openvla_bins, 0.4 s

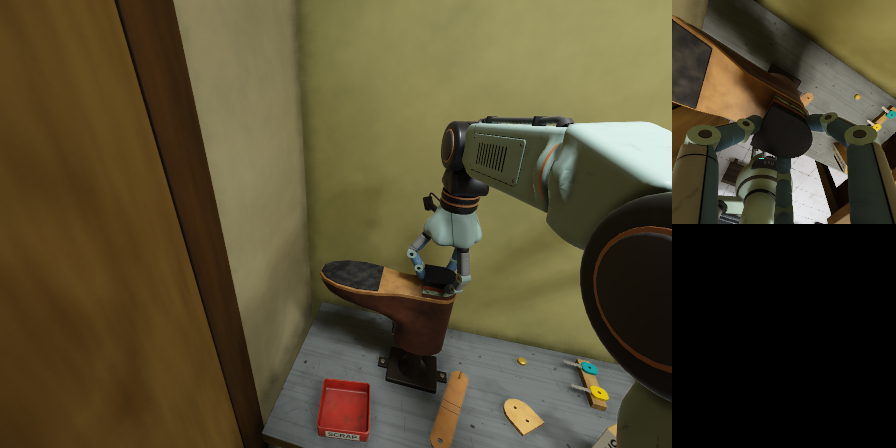R 202 101 581, -2 87 49, 96 15 -24, 52, tips 0 -35 146, 31 18 146, -27 15 145. Base. Head -9 29. Camera 668, 0 -87 -49

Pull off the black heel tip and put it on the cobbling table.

129 119 124 128 128 128 64 128 128 128 128 128 128 128 128 128 128 128 128 128 128
